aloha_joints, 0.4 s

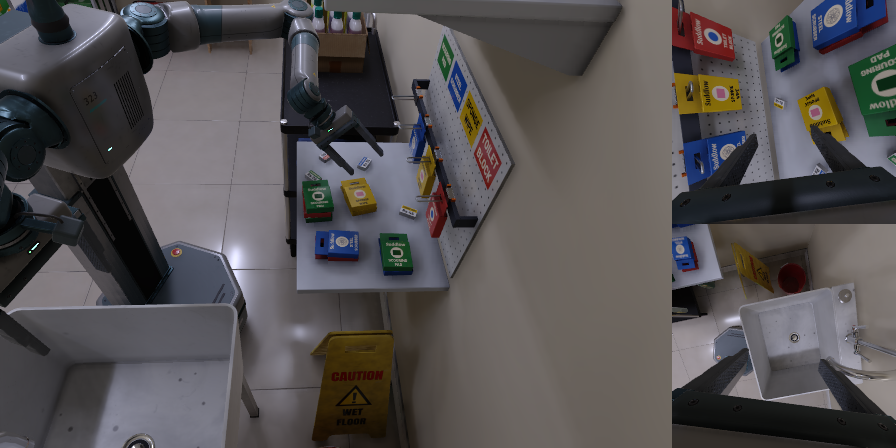R joints 2 114 21 118 -58 97 -146, 387 -462 406, 0 0 -100, 0 -100 0, 128. L joints 80 52 -93 122 34 -77 5, 679 265 148, 71 7 -71, -67 -25 -70, 97. Torso joints 767. Base. Camera 803 -638 974, -13 61 -78, 96 28 7
[1.396, 0.902, -1.615, 2.136, 0.592, -1.339, 0.089, 0.76, 0.037, 1.990, 0.361, 2.065, -1.011, 1.692, -2.542, 1.00, 0.767, 0.000, 0.000, 0.000]

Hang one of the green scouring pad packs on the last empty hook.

[1.457, 0.664, -1.534, 1.920, 1.352, -1.545, 0.114, 0.76, 0.039, 1.988, 0.360, 2.067, -1.011, 1.692, -2.541, 1.00, 0.767, 0.000, 0.000, 0.000]
